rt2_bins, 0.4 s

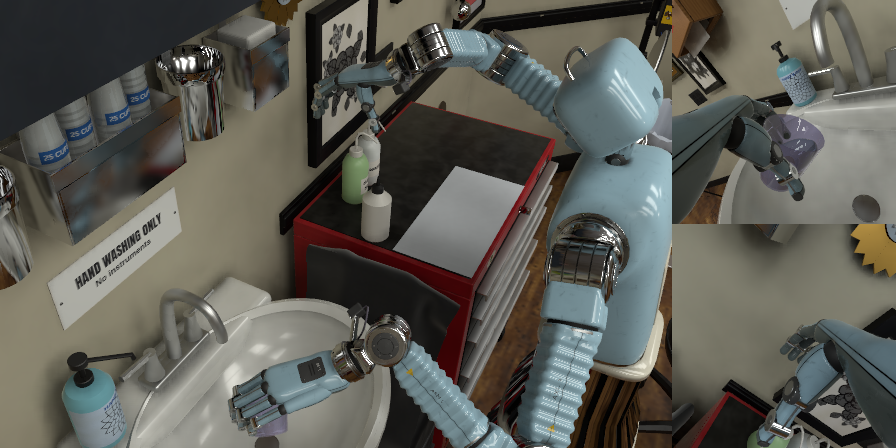R 598 -13 311, 0 0 -100, 100 0 0, 108, tips 16 23 126, 25 155 127, 7 155 127, -11 156 122, -28 156 103. L 449 520 67, 20 -1 -98, -68 -72 -13, 71, tips 16 -44 128, 25 -132 127, 6 -131 127, -11 -127 122, -28 -128 107. Camera 40 1053 988, 37 -69 -62, -87 -49 1

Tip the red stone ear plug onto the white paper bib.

0 128 128 128 128 128 128 0 128 128 128 128 128 128 128 128 128 128 128 128 128 128 128 129 127 126 152 148 128 123 128 128 128 128 128 128 128 128 128 128 128 128 128 128 128
